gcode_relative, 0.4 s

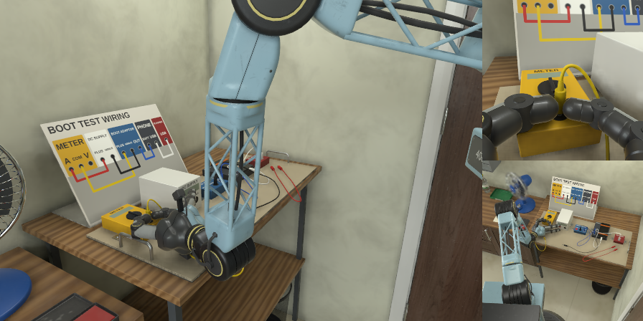R 857 -52 57, 88 -47 -8, -47 -88 -3, 3, tips 0 -16 159, 30 126 156, 0 10 160, -30 125 157. Base. Camera 449 605 452, 24 -92 -32, -97 -26 0

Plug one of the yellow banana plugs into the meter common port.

G91 G1 X0.0 Y0.0 Z0.0 A0.0 B0.0 C0.0 S0.0
